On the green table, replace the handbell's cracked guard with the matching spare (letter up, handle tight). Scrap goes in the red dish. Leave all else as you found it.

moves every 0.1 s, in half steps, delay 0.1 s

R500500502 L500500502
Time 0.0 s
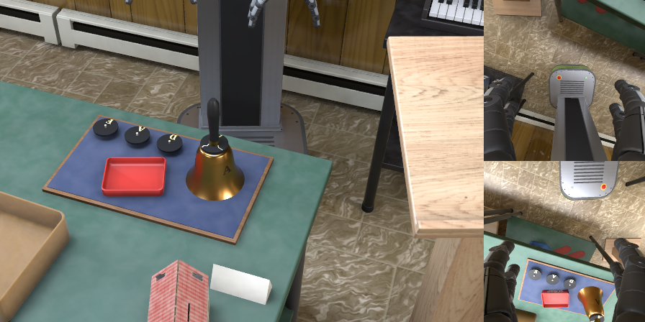C544 R452701598500600500600500503126t518426647i518574647m482574647r482426647e450666670 L522710589500600500400500497126t518574647i518426647m482426647r482574647e547668659

B505500500
B516500500
B530500500
R502502490 B541500500
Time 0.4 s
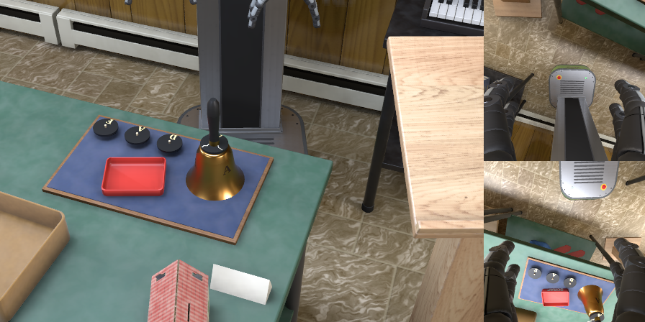C544 R452700596500600499600500503126t518426647i518574647m482574647r482426647e450666667 L522709587500600499400500497126t518574647i518426647m482426647r482574647e547668657

B547500500
B544500500
B535500500
B520500500
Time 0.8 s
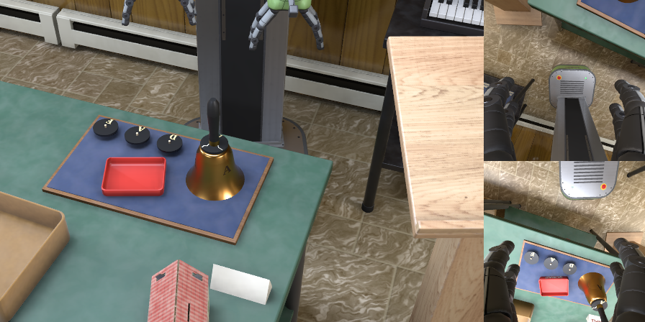C544 R453701574500600501600500503126t518426647i518574647m482574647r482426647e450666649 L523711565500600501400500497126t518574647i518426647m482426647r482574647e547668639

hold
hold
L501494513
hold
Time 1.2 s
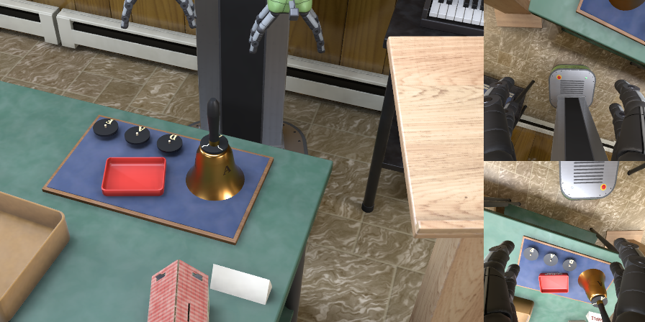C544 R453700574500600500600500503126t518426647i518574647m482574647r482426647e450666646 L523710565500600500400500497126t518574647i518426647m482426647r482574647e548667635

hold
hold
hold
hold
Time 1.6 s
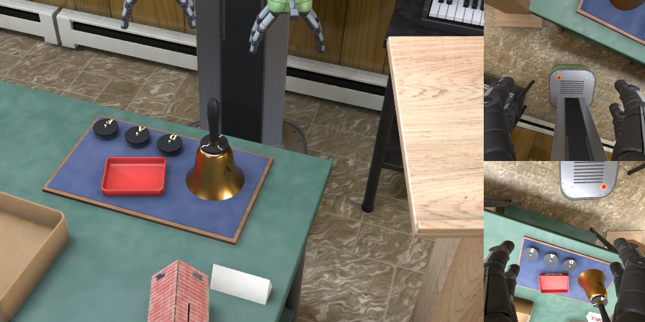C544 R453701572500600500600500503126t518426647i518574647m482574647r482426647e450666645 L523710563500600500400500497126t518574647i518426647m482426647r482574647e548668634

hold
hold
R511510490490500500500 L487492485500512500500t500497500i500503500m500503500r500497500
R521522472479502501500e499530498 L475488461500524500500t500492500i500509500m500509500r500491500e482498454
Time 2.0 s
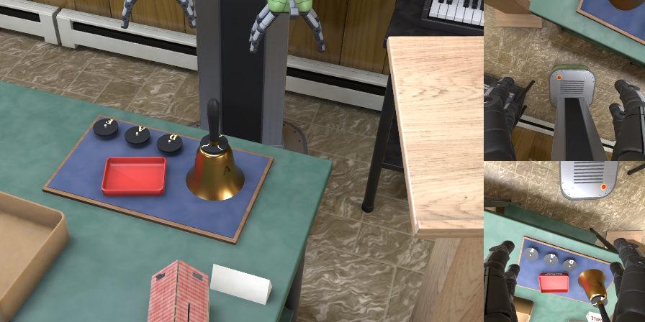C544 R453701573500600499600500503126t518426647i518574647m482574647r482426647e450666645 L523710564500600500400500497126t518574647i518426647m482426647r482574647e548667634

R529532458471502501500 L464482444500532500500t500488500i500512500m500512500r500488500
R534536455467502500500 L461480439500534500500t500489500i500511500m500511500r500489500
R536534455465502500500 L459476439500536502500t500492500i500511500m500511500r500489500
R537534460465502500500 L459476441498536501500t500494500i500511500m500511500r500489500
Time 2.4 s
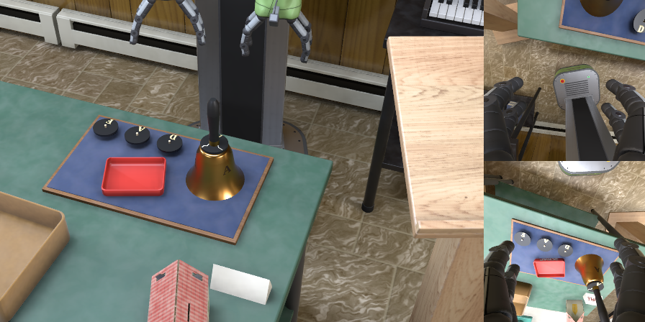C544 R459708564499598479600501502126t518426647i518574647m482574647r482426647e449676646 L516706552500600501402500520106t518561647i518439647m482439647r482561647e543665623

R537534460463502499500 L461476441498538501500t500495500i500511500m500511500r500489500
R537534460463500499500 L461478441498538501500t500495500i500511500m500511500r500489500
R535536457463500499500 L461478441498536501500t500493500i500511500m500511500r500489500
R535536457466502498500e490514516 L461480439498536500500t500492500i500511500m500511500r500489500e471462441
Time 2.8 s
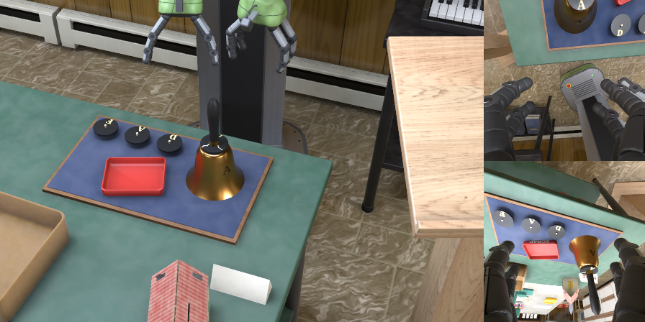C544 R467715554499590456600502500126t518426647i518574647m482574647r482426647e447687649 L507702540500600501411500545087t518555647i518452647m482452647r482548647e537659610

R535536457466502498500e491504510 L461484439498538500500t500491500i500512500m500512500r500488500e471452443
R535538457463502499500e489502512 L459488441498538501500t500491500i500512500m500512500r500488500e470456445
R538540456463502501500 L459494441498536501500t500491500i500510500m500510500r500490500
R538540454463500499500 L461498441498536501500t500492500i500505500m500505500r500495500
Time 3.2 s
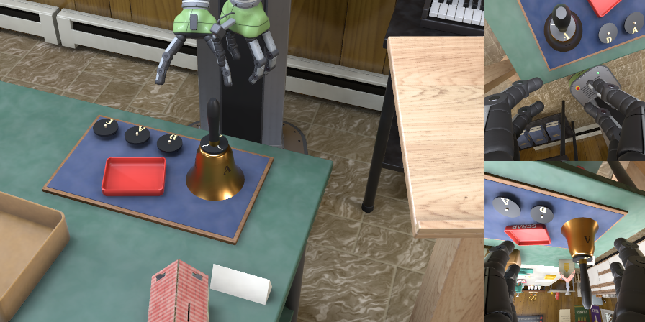C544 R474722544498577436600501498126t518426647i518574647m482574647r482426647e444689652 L499699527501600501426500567063t518544647i518465647m482465647r482535647e531650597

R542540445467500500500 L461500441498536501500t500490500i500503500m500503500r500497500
R543542441471500499500 L462502443498536501500t500497500i500506499m500506499r500494499
R540534446479500501500 L469502451498530501500t500486497i500523493m500523493r500477493
R528526460485500501500 L478502464498522501500t500496500i500501500m500501500r500499500
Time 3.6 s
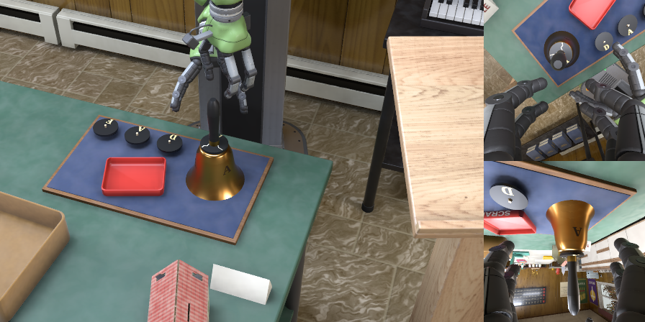C544 R483730531498561421600500497126t518426647i518574647m482574647r482426647e444693648 L491699514501600501446500584048t518535647i518471646m482471646r482529646e524644585

R515512479 L490500483498512501500t500490498i500508498m500508498r500492498
Lt500502501i500488503m500488503r500512503
L501498504
R501498504
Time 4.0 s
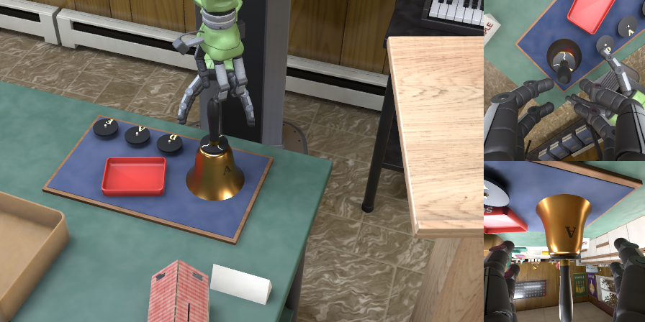C544 R485732527498558418600500497126t518426647i518574647m482574647r482426647e446695644 L489699511500600500452500588035t518527646i518476645m482476645r482524645e521642581

hold
hold
L502500500
hold
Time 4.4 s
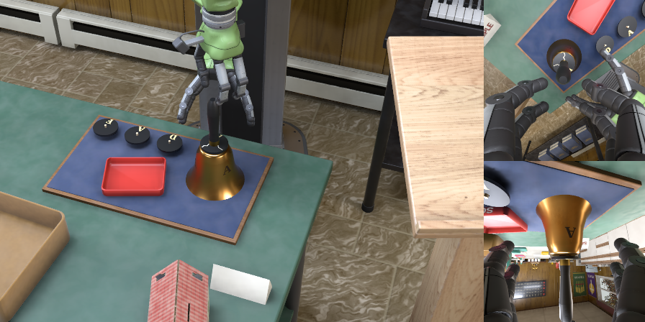C544 R485732527498558418600500497126t518426647i518574647m482574647r482426647e446695644 L489699511500600500452500588044t518530646i518470647m482470647r482530647e521642581

L503500503
hold
hold
hold
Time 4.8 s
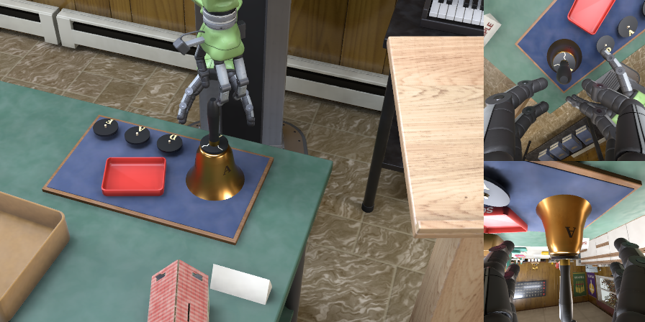C544 R485732527498558418600500497126t518426647i518574647m482574647r482426647e446695644 L489699511500600500452500588044t518530646i518470647m482470647r482530647e522642581

R500518475t500503500i500497500m500497500r500503500
R498536448t500508500i500492500m500492500r500508500
R499546430t500512500i500488500m500488500r500512500 L502498500
R499548430t500511500i500489500m500489500r500511500
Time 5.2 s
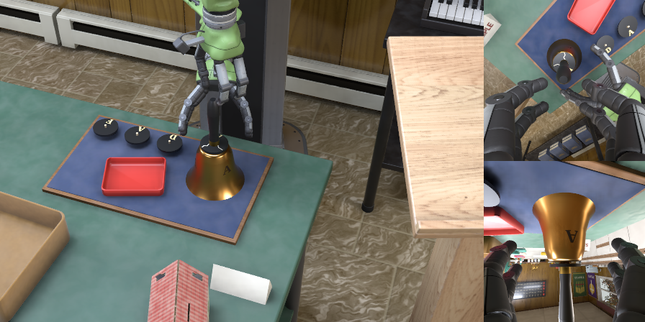C544 R485737520498557418600500497120t518432647i518568647m482568647r482432647e449695640 L489699511500600500452500588044t518530646i518470647m482470647r482530647e522642581

R500540440t500508500i500489500m500489500r500511500
R500530459t500506500i500489500m500489500r500511500
R499516479t500505500i500489500m500489500r500511500
Rt500505500i500489500m500489500r500511500
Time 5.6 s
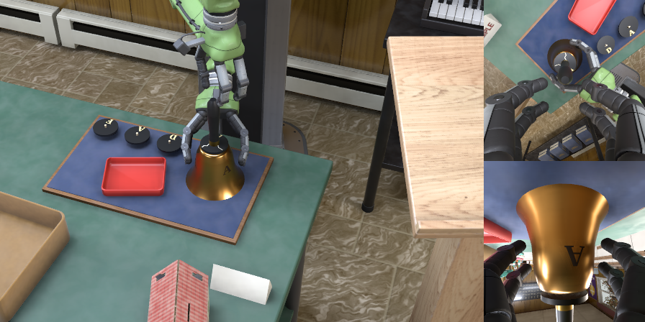C544 R485745509497558418600500497096t518443647i518554647m482554647r482446647e454696630 L489699510500600500452500588044t518530646i518470647m482470647r482530647e522642581

Rt500507500i500489500m500489500r500511500
Rt500508500i500501500m500490500r500510500
Rt500509500m500496500r500504500
Rt500502500i500500499m500500499r500500499
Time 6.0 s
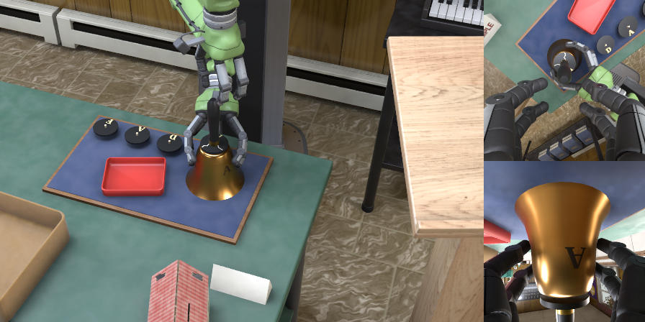C544 R485745508498557418600500497084t518450647i518550647m482543647r482456647e454696629 L489699511500600500452500588044t518530646i518470647m482470647r482530647e522642581

Rt500505500i500483499m500487498r500513498
Rt500514499i500469496m500473495r500526495
Rt500523497i500460493m500463491r500535491
Ri500463494m500466492r500535492
L501500504t500497500i500503500m500503500r500497500
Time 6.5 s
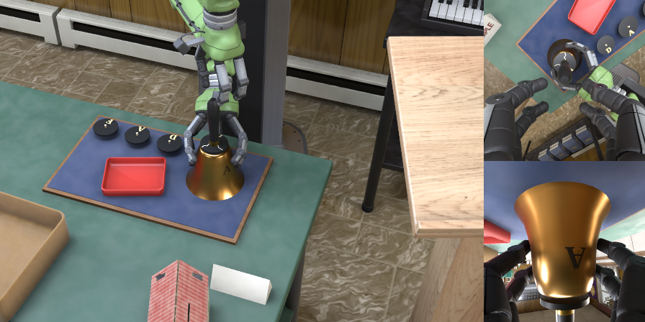C544 R485745508498558418600500497080t518451647i518547646m482540646r482458646e454696629 L489699510500600500452500588044t518530646i518470647m482470647r482530647e522642581

Rt500522498m500468492 L499514504500498500500t500495500i500505500m500505500r500495500
Re500498498 L500528502e499530496
L501538502500498500500t500495500i500505500m500505500r500495500
L501540502t500495500i500505500m500505500r500495500
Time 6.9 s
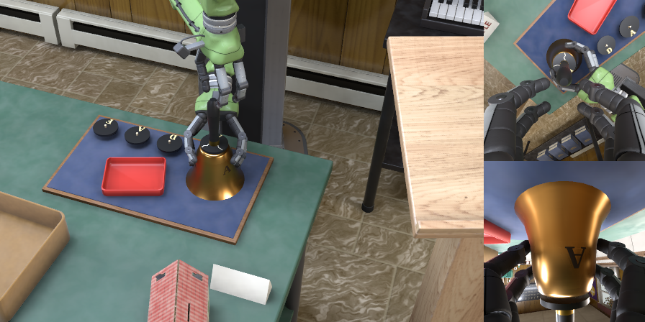C544 R485745508498558418600500497079t518452646i518547646m482540646r482459646e454696628 L489702511500600500451500587036t518526646i518474647m482474647r482526647e521644581

L501536502t500495500i500505500m500505500r500495500
L501524502t500495500i500505500m500505500r500495500
Lt500495500i500505500m500505500r500495500
L501502502t500495500i500505500m500505500r500495500
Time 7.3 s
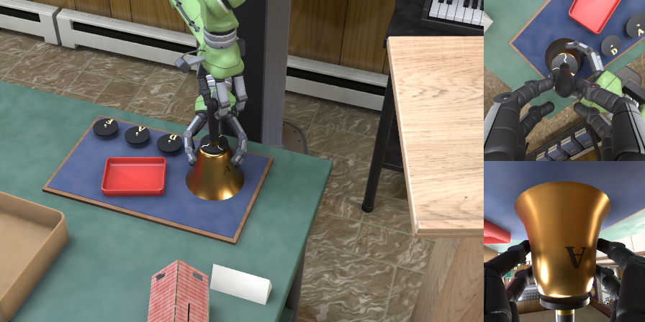C544 R485745508498558418600500497079t518452646i518547646m482540646r482459646e454696629 L489710511500600500451500587025t518520646i518479647m482479647r482521647e522649581

Lt500501500i500499500m500505500r500495500
Li500499500m500505500r500495500
Lm500505500r500495500
Lm500505500r500495500
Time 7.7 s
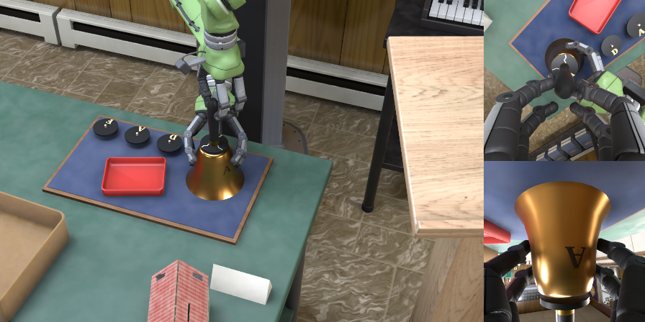C544 R485745508498558418600500497079t518452646i518547646m482540646r482459646e455696628 L489710511500600500451500587024t518520647i518480647m482485647r482515647e522649581

Lm500505500r500495500
Lm500505500r500495500
Lm500505500r500495500
L500498502500498500500m500505500r500495500
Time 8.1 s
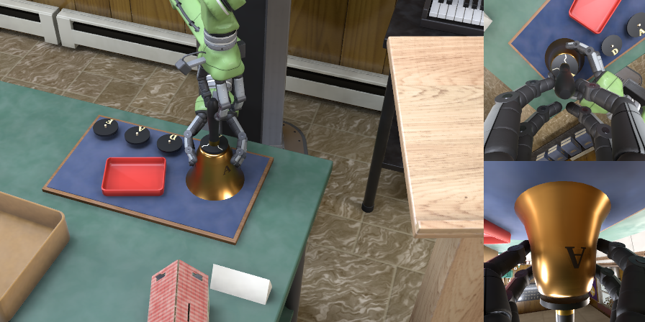C544 R485745508498558418600500497079t518452646i518547646m482540646r482459646e454696629 L489710511500600500451500587025t518520647i518480647m482490647r482510647e522649581

L499498504500490500500t500493498i500510497m500509496r500491496
L499498506500476500500t500479491i500529486m500526484r500474484
L496498509500438500500t500468483i500543473m500539469r500461469
L489498512500400502500t500466481i500546469m500542465r500458465
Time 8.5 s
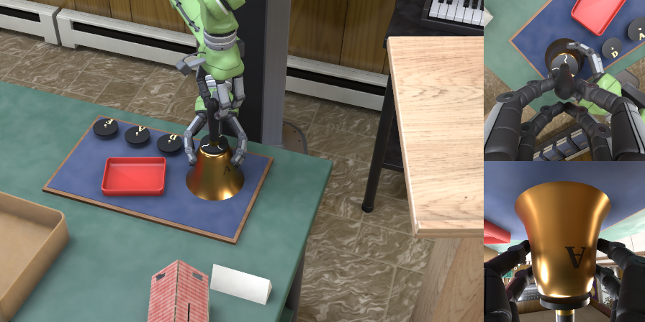C544 R485745508498558418600500497079t518452646i518547646m482540646r482459646e454696629 L489710511500600500444500583020t518518646i518482646m482495646r482505646e522650581

L485496513500380502500t500467481
L483496510500374500500
L483496504500374500500
L482496500500374500500
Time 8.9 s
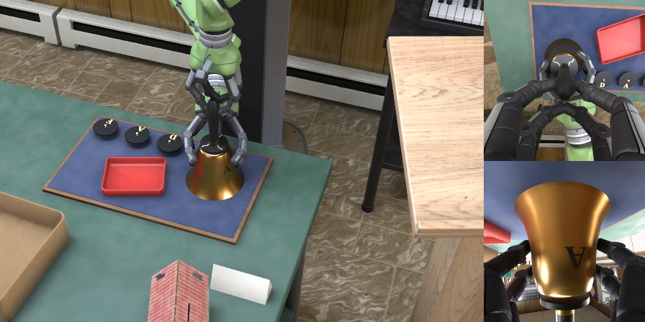C544 R485745508498558418600500497079t518452646i518547646m482540646r482459646e454696629 L486710513500600500402500520018t518517646i518483646m482495645r482504645e520654582

L483496496500374500500
L485496492500374500500
L488496489498374500500
L491496485498374500500
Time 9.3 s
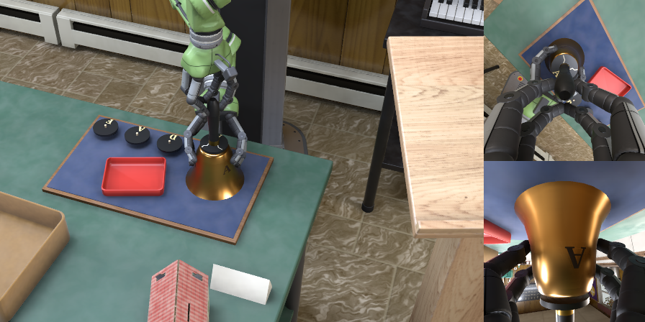C544 R485745508498558418600500497079t518452646i518547646m482540646r482459646e454696629 L482710512500600501423500436018t518517646i518483646m482495645r482504645e518655580

L496496484500374500500
L500496484500374500500
L504496483500374500500
L508496483498374500500
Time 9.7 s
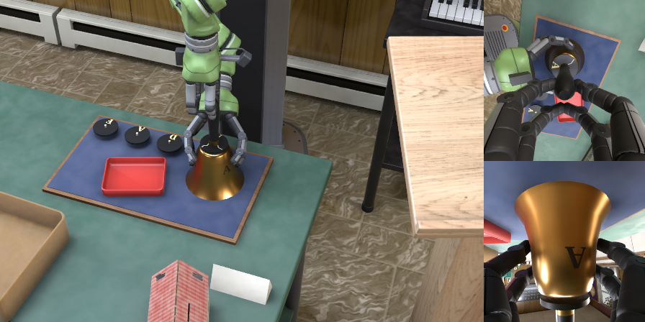C544 R485745508498558419600500497079t518452646i518547646m482540646r482459646e454696629 L480710508500600500502500400018t518517646i518483646m482495645r482504645e516654576

L512496486498374500500
L515496487500372500500
L518496492500374500500
L520496495500374500500
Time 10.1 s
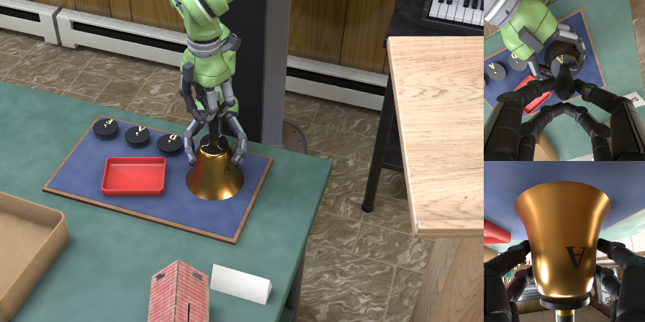C544 R485745508498558418600500497079t518452646i518547646m482540646r482459646e454696629 L482710505500600500580500439018t518517645i518483646m482495645r482504645e517654574

L521496499500374500500
L522496503500374500500
L520496509500374500500
L518496513500374500500
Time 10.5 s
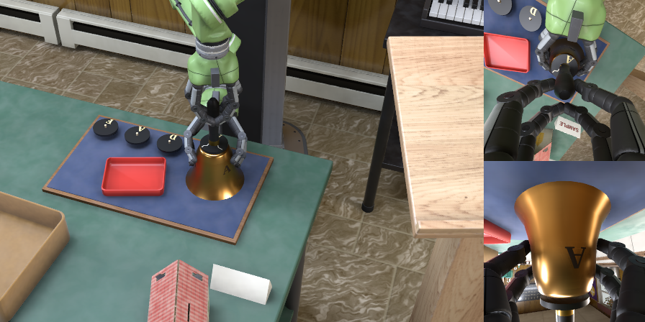C544 R485745508498558418600500497079t518452646i518547646m482540646r482459646e454696629 L486710504500600500597500524018t518517646i518483646m482495645r482504645e519656574

L515496516500374500500
L512496517500376500500
L507496520500374500500
L505496520500382500500
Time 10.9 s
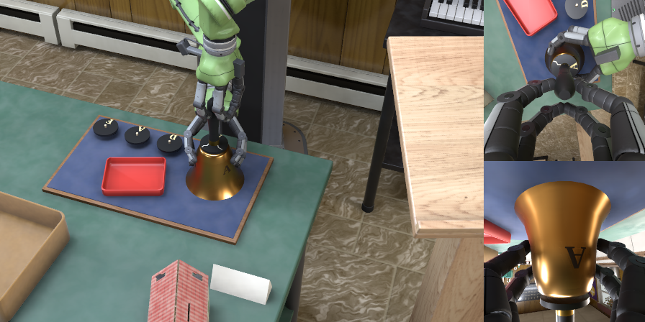C544 R485745508498558419600500497079t518452646i518547646m482540646r482459646e454696629 L489710506500600500542500591018t518517646i518483646m482495645r482504645e520661576

L503496513500424500500
hold
L501496502
L501496502500500502500
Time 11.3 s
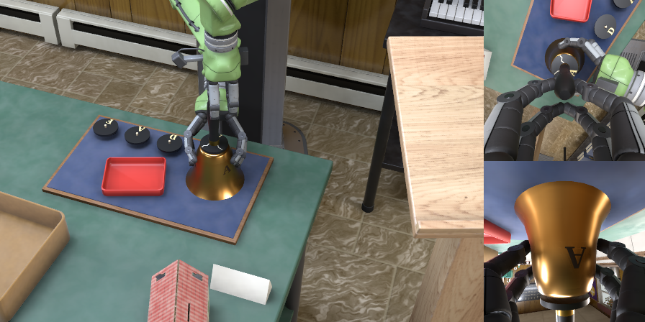C544 R485745508498558418600500497079t518452646i518547646m482540646r482459646e454696629 L489710509500600500487500599018t518517646i518483646m482495645r482504645e521664578

hold
hold
L501496502500502500500t500475487i500536480m500533477r500467477
L502496500500504500500t500491497i500514495m500513494r500487494
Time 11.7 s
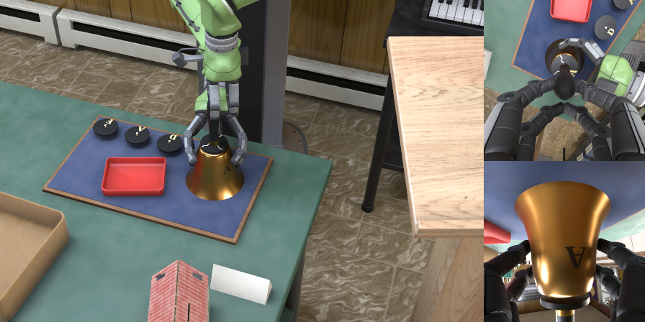C544 R485745508498558419600500497079t518452646i518547646m482540646r482459646e454696629 L489710509500600500487500599018t518517646i518483646m482495645r482504645e521664578

L502496500500506500500t500501500i500500501m500500501r500500501
L502496500500508500500t500501500i500499500m500499500r500501500
L502498500500516500500t500501499i500498499m500499499r500501499
L500498498500528500500t500501499i500498499m500499499r500501499
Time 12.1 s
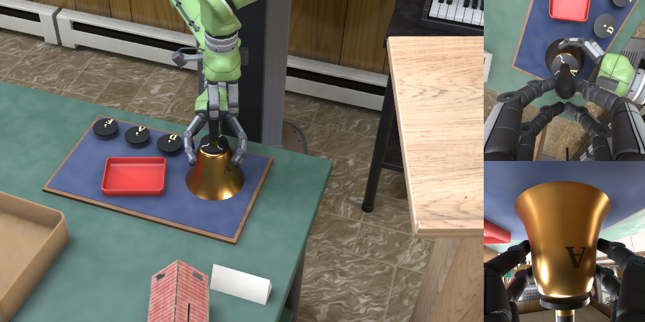C544 R485745508498558419600500497079t518452646i518547646m482540646r482459646e454696629 L489710509500600500490500600022t518520646i518482647m482493646r482507646e521663578

L499498494500564500500t500505500i500494500m500493500r500507500
L497498487500600500500t500507501i500493501m500486501r500514501
L493498486500620500500i500496501m500486501r500514501
L491498487500624502500t500502501i500500501m500489501r500511501
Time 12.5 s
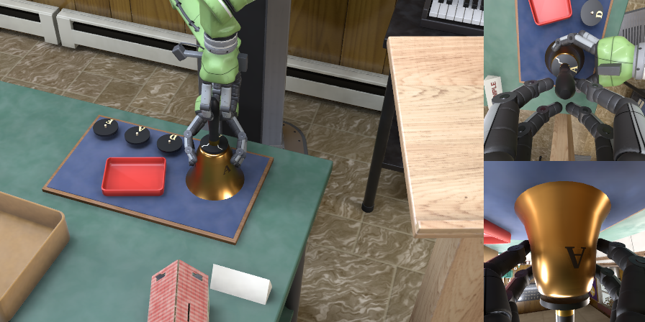C544 R485745508498558418600500497079t518452646i518547646m482540646r482459646e454696629 L489710507500600500533500594031t518524646i518477646m482488646r482512646e520661576

L488498491500626502500t500498500i500501500
L485498494500624500500t500496500
L482498498498624500500
L483498502498624500500
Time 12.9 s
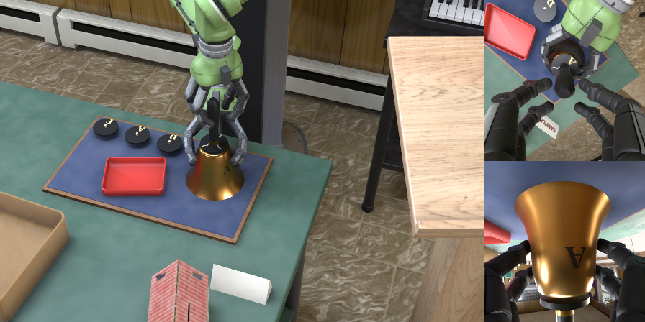C544 R485745508498558419600500497079t518452646i518547646m482540646r482459646e454696629 L486710504500600500594500534033t518525647i518476647m482477647r482523647e519656574

L484500506500624500500
L485498509500624500500
L486498513500624500500
L487498518500624500500
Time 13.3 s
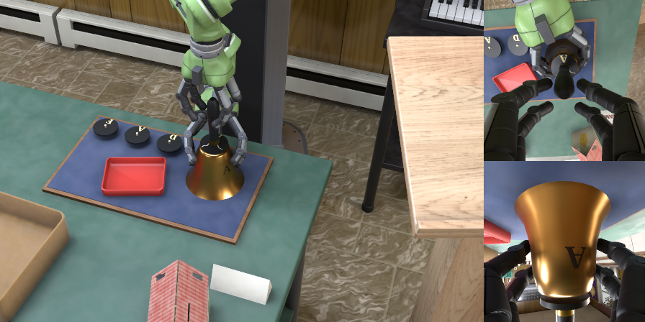C544 R485745508498558418600500497079t518452646i518547646m482540646r482459646e454696629 L483710504500600500586500449031t518523647i518476647m482477647r482523647e517653574

L491498518498624500500
L495498519498624500500
L501498521500624500500
L505498522500624500500
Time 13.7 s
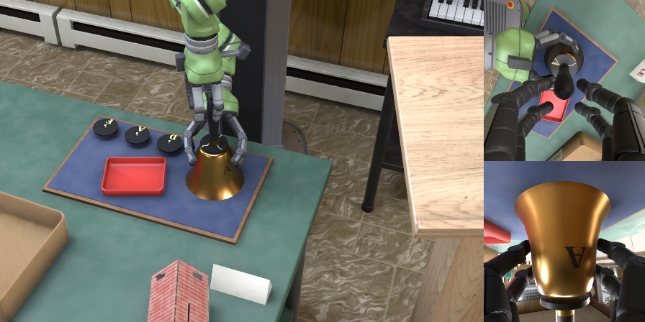C544 R485745508498558418600500497079t518452646i518547646m482540646r482459646e454696629 L480710508500600499515499401031t518523647i518476647m482477647r482523647e516654576

L509500521500624500500
L512500519500626500500
L516498512500624500500
L517500506500624500500
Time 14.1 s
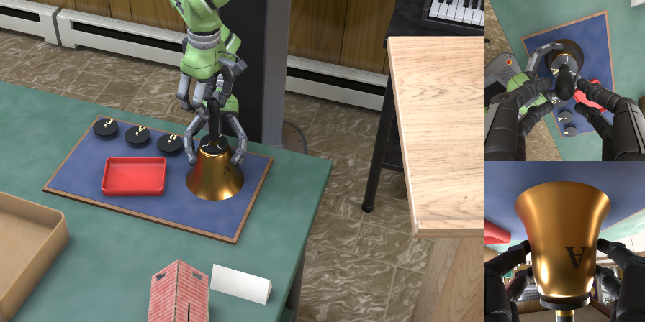C544 R485745508498558419600500497079t518452646i518547646m482540646r482459646e454696629 L482710511500600500433499426031t518523647i518476647m482477647r482523647e518655580

L517500498500624500500
L516502492500626500500
L509502488500624500500
L503502488498624500500
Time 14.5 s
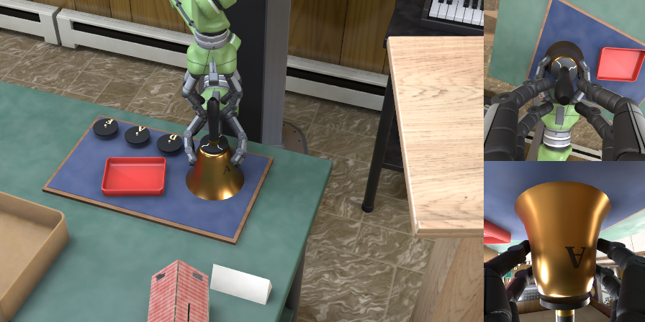C544 R485745508498558419600500497079t518452646i518547646m482540646r482459646e454696629 L485710511500600500400500506031t518523647i518476647m482477647r482523647e520653580

L500500490498624500500
L499502496500616500500
L499498498500576500500
hold
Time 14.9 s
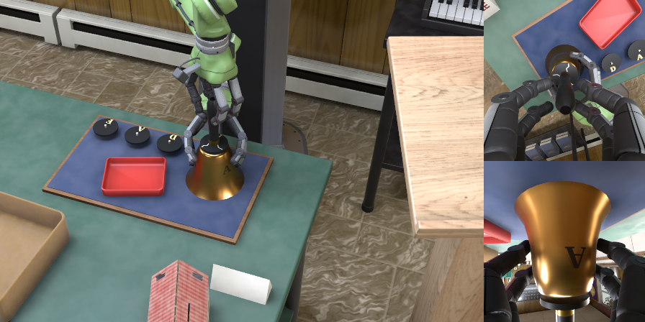C544 R485745508498558419600500497079t518452646i518547646m482540646r482459646e454696629 L485711508500600500440500580031t518523647i518476647m482477647r482523647e519648578

hold
hold
L501500504500500500500
Lt500497500i500503500m500503500r500497500
L501498502t500495500i500505500m500505500r500495500
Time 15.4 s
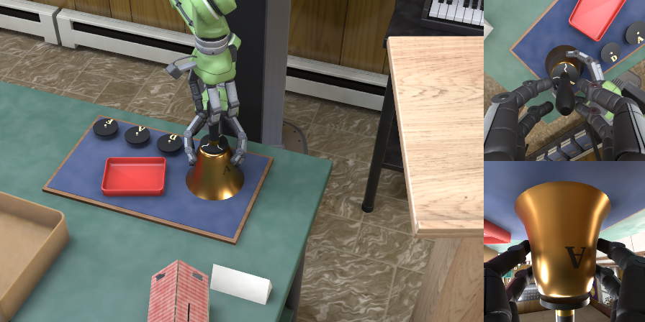C544 R485745508498558419600500497079t518452646i518547646m482540646r482459646e454696629 L485711508500600500451500587031t518523647i518476647m482477647r482523647e519648578

Lt500495500m500505500r500495500
L501498502t500495500i500505500m500506500r500494500
Lt500495500i500505500m500506500r500494500
Lt500495500i500505500m500506500r500494500
